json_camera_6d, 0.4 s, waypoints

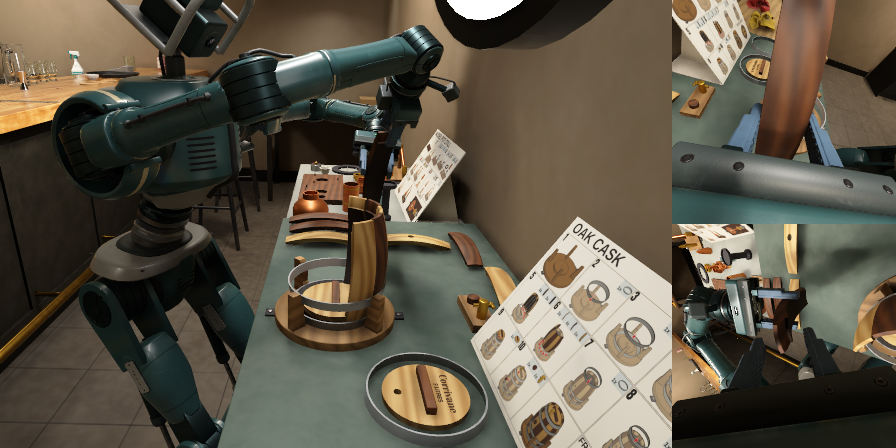R 110 -193 966, -15 47 87, 11 88 -46, 46. L 92 -121 1066, -7 71 -70, -99 -12 -3, 48. Base. Camera 531, 4 -93 -36
{"right": {"position": [0.110, -0.193, 0.966], "rotation": [0.983, -0.032, 0.182, 0.114, 0.882, -0.458], "gripper": 0.046}, "left": {"position": [0.092, -0.121, 1.066], "rotation": [0.107, -0.694, -0.712, -0.992, -0.122, -0.029], "gripper": 0.048}, "base": [0.000, 0.000, 0.000]}

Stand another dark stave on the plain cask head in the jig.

{"right": {"position": [0.106, -0.179, 0.997], "rotation": [0.983, -0.036, 0.181, 0.118, 0.878, -0.464], "gripper": 0.006}, "left": {"position": [0.092, -0.121, 1.066], "rotation": [0.107, -0.694, -0.712, -0.992, -0.123, -0.029], "gripper": 0.039}, "base": [0.000, 0.000, 0.000]}
